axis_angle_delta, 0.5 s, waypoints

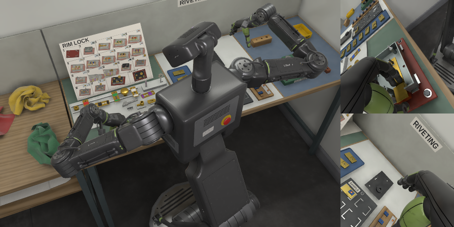R 300 -490 1102, 1 0 -100, 100 -1 1, 96, tips 15 -12 123, 21 106 124, 4 106 125, -13 107 122, -28 104 102. L 343 186 850, 0 -3 -100, 24 97 -3, 38, tips 15 -20 124, 23 -74 125, 6 -74 125, -10 -40 66, -21 -39 59. Base. Camera -610 575 2169, 53 -37 -76, -60 -80 -2

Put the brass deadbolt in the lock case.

right position: 0.0 0.0 0.0; thumb: 0.0 0.0 0.0
left position: 0.0 0.0 -0.3; rotation: -0.44 -0.54 -0.72 0.1; gripper: 2.9; thumb: -0.1 -0.2 0.0; index: 0.0 0.7 0.0; middle: 0.0 0.7 0.0; ring: 0.0 0.0 0.0; little: 0.0 0.0 -0.1
base: 0.0 0.0 0.0
